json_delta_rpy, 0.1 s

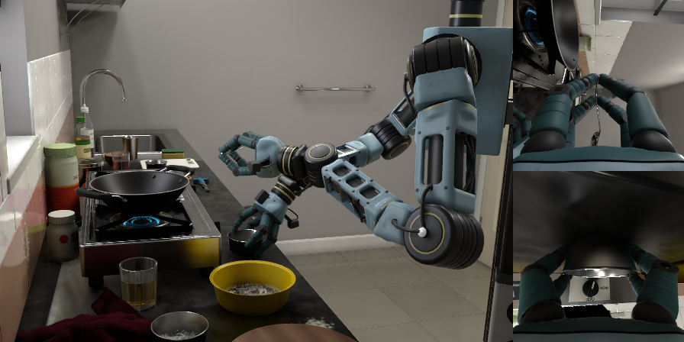R 500 36 26, 45 53 -72, -76 65 0, 72, tips 19 -43 131, 19 45 131, -19 48 131, -19 -45 131. L 498 138 265, 98 -17 0, 0 4 100, 0, tips 18 5 131, 19 -7 131, -19 -8 131, -19 5 130. Camera 10 1209 493, 36 -91 -22, -93 -37 2

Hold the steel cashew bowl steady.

{"right": {"grip": 0.51}}
